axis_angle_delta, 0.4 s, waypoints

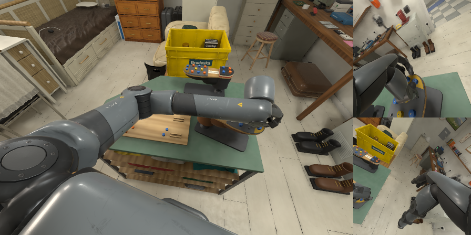R 505 -335 1281, 0 0 -100, 100 0 0, 96, tips 17 -13 122, 29 106 123, 6 107 125, -18 107 121. L 523 -176 915, 1 0 -100, -60 80 0, 8, tips 17 -29 107, 25 -63 109, 6 -44 74, -13 -40 66. Base. Head 21 53. Camera 120 27 1367, 57 22 -79, 36 -93 0

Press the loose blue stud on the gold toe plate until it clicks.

right position: 0.1 0.0 0.1
left position: 0.0 0.0 -0.2; gripper: 0.1; thumb: 0.0 -0.5 0.0; index: 0.0 0.5 0.0; middle: 0.0 0.0 0.0; ring: 0.0 0.0 -0.1
base: 0.0 0.0 0.0
